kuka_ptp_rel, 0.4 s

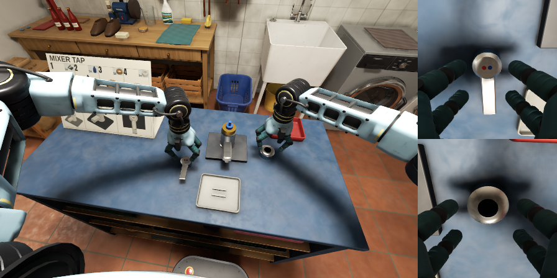R joints 85 31 -97 77 -92 80 -46, 546 -152 926, 0 0 -100, 5 -100 0, 57, tips 18 -37 131, 19 37 132, -19 37 131, -19 -37 131. L joints 101 39 -117 104 -86 69 -25, 454 149 929, -1 1 -100, 3 -100 -1, 41, tips 18 28 131, 19 -28 131, -19 -29 131, -19 28 131. Torso joints 739. Base. Head 9 51. Camera 130 12 1433, 62 10 -78, 16 -99 0

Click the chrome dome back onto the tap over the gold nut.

R: PTP_REL {A1 -3.76, A2 -1.46, A3 -1.33, A4 -3.03, A5 -1.96, A6 -3.94, A7 -0.93}
R: GRIP(55.0)
R: SET_thumb({thumb_x 0.0, thumb_y 3.1, thumb_z 0.0})
R: SET_index({index_x 0.0, index_y -3.2, index_z 0.0})
R: SET_middle({middle_x 0.0, middle_y -3.2, middle_z 0.0})
R: SET_ring({ring_x 0.0, ring_y 3.2, ring_z 0.0})
L: PTP_REL {A1 -4.26, A2 -1.36, A3 -1.82, A4 -2.18, A5 -3.81, A6 -3.87, A7 2.67}
L: GRIP(38.5)
L: SET_thumb({thumb_x 0.0, thumb_y -3.3, thumb_z -0.2})
L: SET_index({index_x 0.0, index_y 2.9, index_z 0.0})
L: SET_middle({middle_x 0.0, middle_y 3.2, middle_z 0.0})
L: SET_ring({ring_x 0.0, ring_y -3.2, ring_z 0.0})
